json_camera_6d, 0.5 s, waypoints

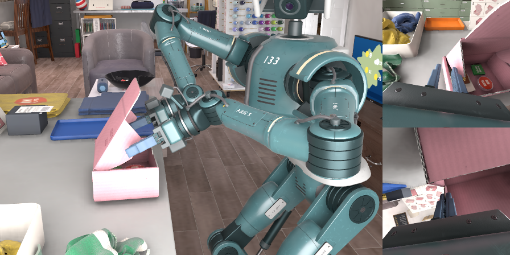R -182 2 1185, -91 41 -8, 20 27 -94, 2. L -129 50 959, -88 45 17, 11 -15 98, 26. Base. Camera 485, 0 -95 -32
{"right": {"position": [-0.182, 0.002, 1.185], "rotation": [0.365, 0.871, 0.328, 0.201, 0.270, -0.942], "gripper": 0.002}, "left": {"position": [-0.129, 0.050, 0.959], "rotation": [-0.465, -0.881, -0.089, 0.106, -0.155, 0.982], "gripper": 0.026}, "base": [0.000, 0.000, 0.000]}

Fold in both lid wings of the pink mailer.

{"right": {"position": [-0.181, 0.003, 1.185], "rotation": [0.364, 0.873, 0.325, 0.206, 0.265, -0.942], "gripper": 0.004}, "left": {"position": [-0.126, 0.054, 0.939], "rotation": [-0.468, -0.880, -0.083, 0.111, -0.152, 0.982], "gripper": 0.062}, "base": [0.000, 0.000, 0.000]}
